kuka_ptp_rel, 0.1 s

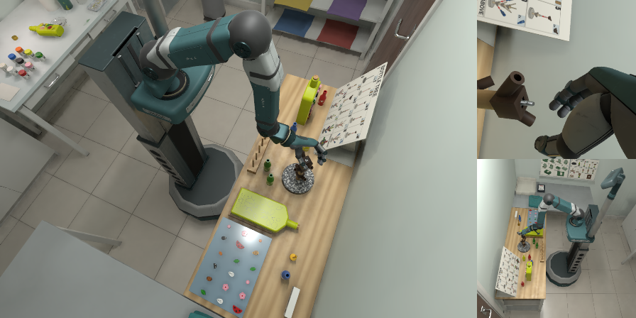R joints -3 54 122 -58 -53, 608 7 269, 56 -46 -69, 73 67 14, 41, tips 15 19 124, 21 75 126, 3 74 125. Torso joints 858. Base. Camera 550 -421 1163, -21 35 -91, 91 41 -6

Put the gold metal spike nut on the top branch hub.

PTP_REL {A1 2.37, A2 2.20, A3 -3.21, A4 1.98, A5 1.02}
GRIP(41.6)
